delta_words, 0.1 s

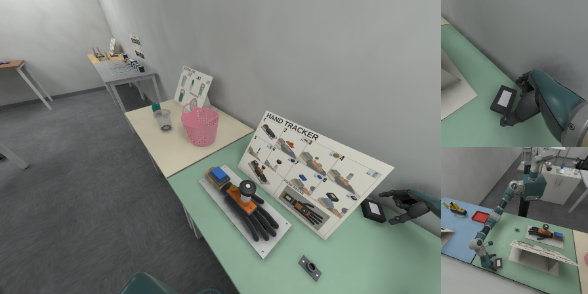R 596 510 253, -40 90 19, 42 0 91, 64, tips 15 -7 124, 15 101 125, 6 44 74, -10 40 66, -21 39 59. Base. Camera 1346, 0 66 75, 100 0 0

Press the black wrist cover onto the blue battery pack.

R left 8 down 19 away 8 close 3t500503500i500497500m500500499r500500500l500500500 B500500500
